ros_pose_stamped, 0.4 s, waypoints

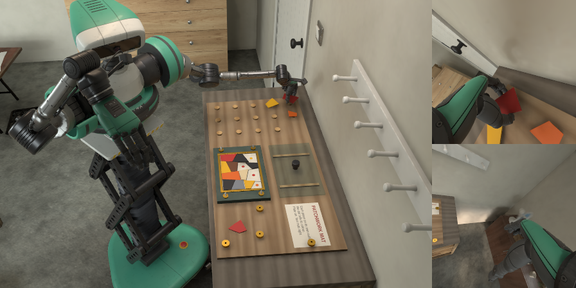R 508 -305 639, 0 0 -100, 100 0 0, 96, tips 15 -12 123, 21 106 124, 4 106 125, -13 107 122, -28 104 102. L 234 799 57, -1 1 -100, 24 -97 -1, 48, tips 15 -14 125, 23 -78 126, 6 -78 125, -10 -40 64, -22 -40 57. Base. Camera 1184 -723 1319, -52 54 -66, 74 67 -4
right_pose: {position: {x: 0.5079, y: -0.3053, z: 0.6391}, orientation: {x: 0.707, y: 0.707, z: -0.002, w: 0.000}}
right_gripper: {position: 0.0960}
right_thumb: {thumb_x: 0.0149, thumb_y: -0.0120, thumb_z: 0.1231}
right_index: {index_x: 0.0211, index_y: 0.1056, index_z: 0.1242}
right_middle: {middle_x: 0.0039, middle_y: 0.1063, middle_z: 0.1253}
right_ring: {ring_x: -0.0125, ring_y: 0.1067, ring_z: 0.1216}
right_little: {little_x: -0.0281, little_y: 0.1043, little_z: 0.1022}
left_pose: {position: {x: 0.2339, y: 0.7985, z: 0.0565}, orientation: {x: -0.993, y: -0.119, z: 0.004, w: 0.004}}
left_gripper: {position: 0.0484}
left_thumb: {thumb_x: 0.0150, thumb_y: -0.0144, thumb_z: 0.1248}
left_index: {index_x: 0.0234, index_y: -0.0781, index_z: 0.1255}
left_middle: {middle_x: 0.0065, middle_y: -0.0775, middle_z: 0.1252}
left_ring: {ring_x: -0.0095, ring_y: -0.0403, ring_z: 0.0638}
left_little: {little_x: -0.0216, little_y: -0.0398, little_z: 0.0573}
base: {forward: 0.0000, left: 0.0000, turn_left: 0.000}

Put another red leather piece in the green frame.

right_pose: {position: {x: 0.5077, y: -0.3055, z: 0.6396}, orientation: {x: 0.707, y: 0.707, z: -0.001, w: 0.000}}
left_pose: {position: {x: 0.2667, y: 0.7105, z: 0.0848}, orientation: {x: -1.000, y: -0.029, z: 0.006, w: 0.001}}
left_gripper: {position: 0.0336}
left_thumb: {thumb_x: 0.0149, thumb_y: -0.0172, thumb_z: 0.1247}
left_index: {index_x: 0.0231, index_y: -0.0777, index_z: 0.1255}
left_middle: {middle_x: 0.0065, middle_y: -0.0759, middle_z: 0.1248}
left_ring: {ring_x: -0.0096, ring_y: -0.0403, ring_z: 0.0637}
left_little: {little_x: -0.0214, little_y: -0.0399, little_z: 0.0571}
base: {forward: 0.0000, left: 0.0001, turn_left: 0.000}
